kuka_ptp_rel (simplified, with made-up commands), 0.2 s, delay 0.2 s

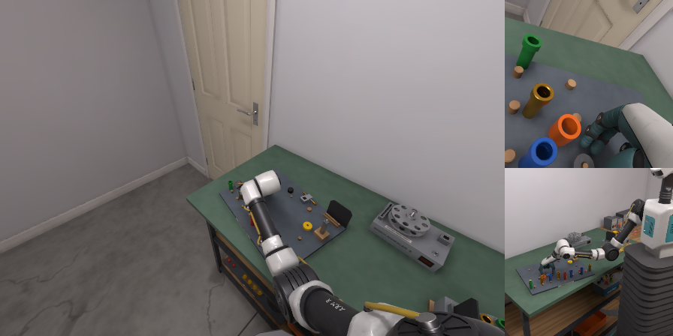R joints 29 3 75 -11 -70 23, 597 -289 889, 0 0 -100, 92 -38 0, 39, tips 15 20 124, 24 74 125, 6 74 125, -10 40 66, -21 39 59. Torso joints 409. Base. Head -22 38. Camera 76 -36 1524, 72 -30 -62, -38 -93 0

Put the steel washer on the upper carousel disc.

GRIP(26.6)
SET_thumb({thumb_x 0.0, thumb_y 1.2, thumb_z 0.0})
SET_index({index_x 0.0, index_y -2.4, index_z 0.0})
SET_middle({middle_x 0.0, middle_y -3.4, middle_z 0.0})
